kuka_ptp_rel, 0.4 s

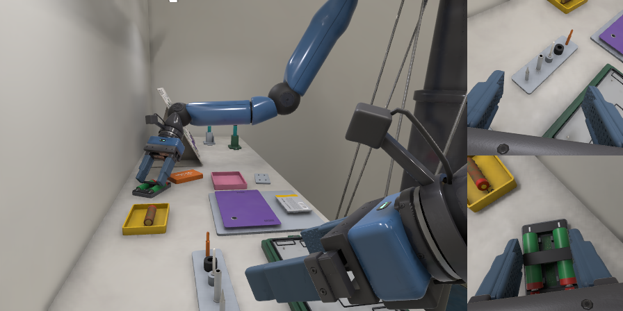R joints 19 19 67 45 -73 101, 625 -246 35, 45 56 -69, 78 -63 0, 53. L joints 31 13 85 56 -99 93, 531 278 110, 36 -74 -57, -90 -44 0, 88. Torso joints 712. Base. Camera 680 489 277, -35 -90 -24, -93 36 3

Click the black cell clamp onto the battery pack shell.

R: PTP_REL {A1 0.11, A2 -0.08, A3 0.06, A4 0.42, A5 0.01, A6 -0.15}
R: GRIP(63.9)
L: PTP_REL {A1 0.07, A2 0.01, A3 -0.10, A4 0.01, A5 -0.01, A6 -0.10}
